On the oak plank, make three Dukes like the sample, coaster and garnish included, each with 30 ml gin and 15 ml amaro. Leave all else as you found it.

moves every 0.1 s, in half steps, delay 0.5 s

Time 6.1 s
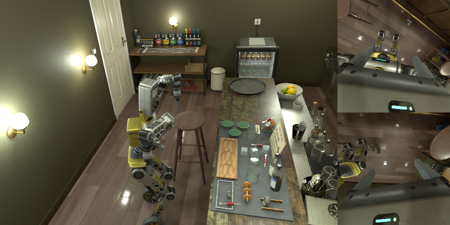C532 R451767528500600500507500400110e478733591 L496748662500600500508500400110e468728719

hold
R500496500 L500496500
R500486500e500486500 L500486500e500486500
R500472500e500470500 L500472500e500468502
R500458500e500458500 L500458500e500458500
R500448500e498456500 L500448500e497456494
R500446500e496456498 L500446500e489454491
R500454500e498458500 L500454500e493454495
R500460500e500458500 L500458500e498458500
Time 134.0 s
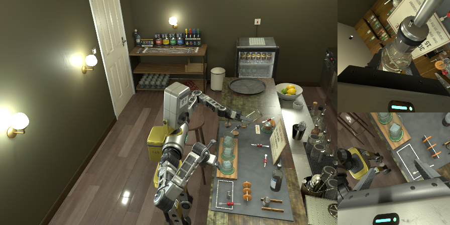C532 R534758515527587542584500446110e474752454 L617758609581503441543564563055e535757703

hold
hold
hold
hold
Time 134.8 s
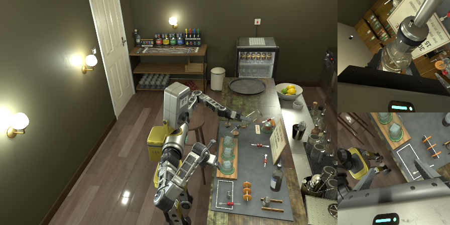C532 R534758515527587542584500446110e474752454 L617758609581503441543564563055e535757703

hold
hold
hold
hold
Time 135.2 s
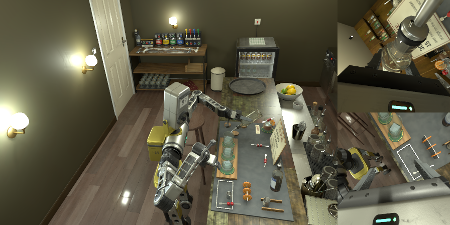C532 R534758515527587542584500446110e474752454 L617758609581503441543564563055e535757703

hold
hold
hold
hold
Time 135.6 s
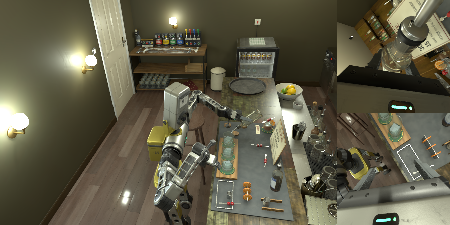C532 R534758515527587542584500446110e474752454 L617758609581503441543564563055e535757703

hold
hold
hold
hold
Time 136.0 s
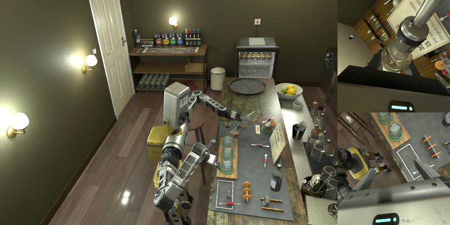C532 R534758515527587542584500446110e474752454 L617758609581503441543564563055e535757703

hold
hold
hold
hold
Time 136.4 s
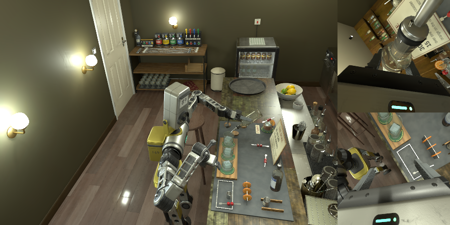C532 R534758515527587542584500446110e474752454 L617758609581503441543564563055e535757703

L502502500500500502500
L512518501500500516500
L522536501498500530500
L524544501498500536500
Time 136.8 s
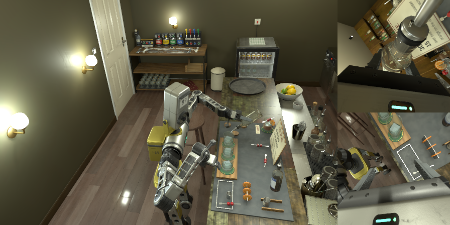C532 R534758515527587542584500446110e474752454 L617758609581503441543564563055e535757703

L520546500500500536500
L516544502500500536500
L512542499500500536500
L510540499499500538500
